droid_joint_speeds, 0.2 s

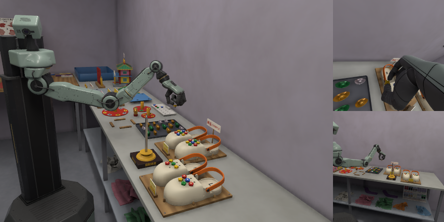R joints -46 70 65 -15 -101 18, 647 539 194, 0 0 -100, 93 36 0, 6, tips 23 37 128, 25 71 131, 8 53 78, -14 51 69. Torso joints 393. Base. Camera 1567 -603 667, -62 71 -33, 75 66 4

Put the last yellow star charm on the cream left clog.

[0.00, 0.00, -0.01, 0.00, 0.00, 0.00, 1.00, 0.000, 0.000, 0.000, 0.000, 0.000, 0.000, 0.000, 0.000, 0.000, 0.000, 0.000, 0.000, 0.000, 0.000, 0.000, -0.35]
